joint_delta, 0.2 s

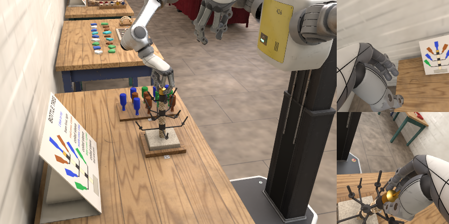R joints 96 33 -115 73 -23 64 69, 573 5 1025, 0 -1 -100, -74 68 -1, 19, tips 16 32 134, 26 67 135, 6 67 134, -11 46 60. L joints 104 102 -75 109 -89 80 -120, 529 382 1345, 7 -16 -99, -91 -42 0, 39, tips 14 -23 134, 26 -78 136, 7 -78 136, -11 -43 71. Torso joints 810. Base. Camera 825 1168 1577, -20 -85 -48, -97 22 1

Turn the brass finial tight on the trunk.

R506569486626519281687485t501517495i499494498m500497499r500500500 L499500500499500499498500t500500500r500499500 B500500500
